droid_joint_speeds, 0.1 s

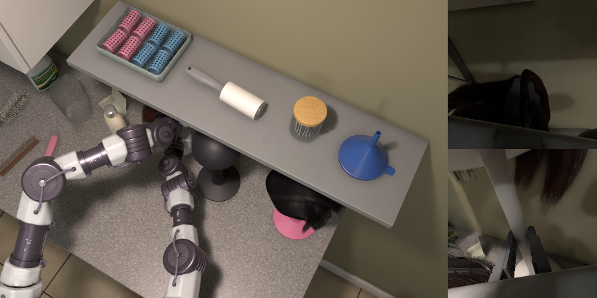R joints 88 -17 -113 31 -1 -14 111, 818 236 163, 83 53 -16, 53 -85 0, 22. L joints 122 16 -120 68 -38 -28 124, 844 155 364, 97 7 -22, 0 -95 -33, 10. Torso joints 695. Camera 242 -297 1473, 37 22 -90, 50 -87 -1

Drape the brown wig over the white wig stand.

[0.00, -0.01, 0.00, -0.02, 0.00, 0.01, 0.00, 0.88, -0.07, 0.15, 0.18, -0.05, 0.15, -0.07, 0.24, 0.95, 0.000]
